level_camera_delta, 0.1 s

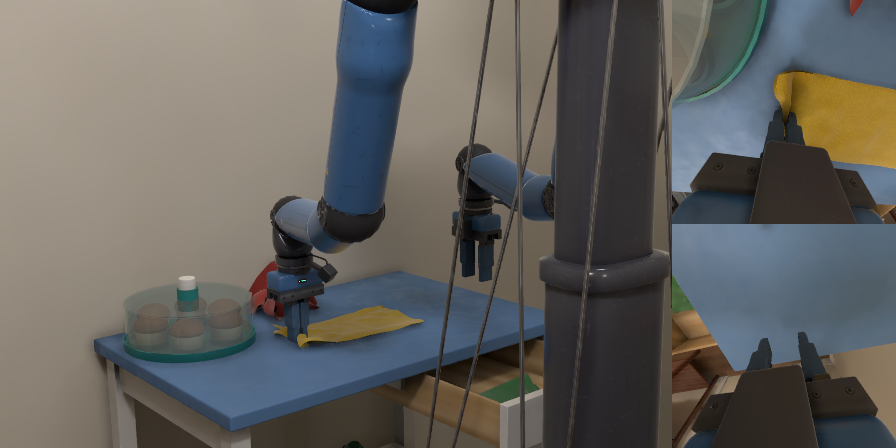R 269 504 1928, 1 100 -1, -56 1 83, 40. L -86 567 1755, 1 100 1, 83 -1 56, 7. Base. Camera 1401, -1 20 98, 100 3 0

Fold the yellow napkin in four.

R500500500500500500500 L500502499500500500497
